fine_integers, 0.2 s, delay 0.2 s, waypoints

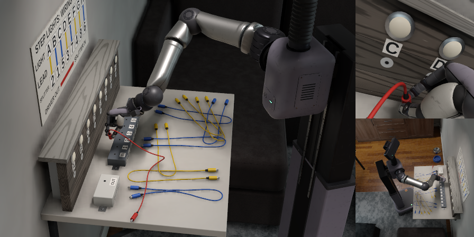R 576 -233 102, 38 22 -90, 71 -70 12, 2, tips 11 29 105, 13 50 107, 5 37 54, -9 36 48. Base. Camera 782 1289 1213, -23 -79 -57, -96 27 2
57585,-23289,10220,-27615,-11983,-6844,173,1083,2916,10498,1311,4951,10676,532,3746,5376,-877,3613,4791,0,0,0

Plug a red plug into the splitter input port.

56303,-21831,7030,-25478,-7514,-11754,0,1288,4166,10151,1449,3921,10365,532,3745,5533,-901,3521,4832,63,6,2
